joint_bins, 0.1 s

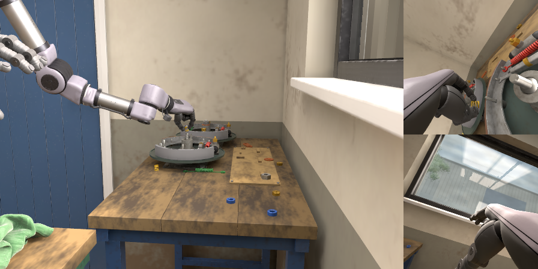R joints -37 8 140 6 -20 19, 381 -256 310, 70 26 -67, 71 -17 68, 96, tips 15 -12 123, 26 105 124, 5 106 125, -16 106 122, -40 102 103. L joints 11 23 58 -47 -42 58, 513 605 109, 1 57 -82, -80 -49 -35, 2, tips 15 -34 124, 21 -59 125, 5 -44 68, -12 -42 60, -27 -39 54. Torso joints 618. Base. Camera 716 -780 346, -10 98 -19, 99 10 0

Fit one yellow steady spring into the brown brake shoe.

128 128 128 128 128 127 255 128 128 128 128 128 128 128 128 128 128 128 128 128 128 128 129 126 125 117 132 114 0 127 127 128 128 128 128 128 128 128 128 128 128 128 128 128 128 128 128 128
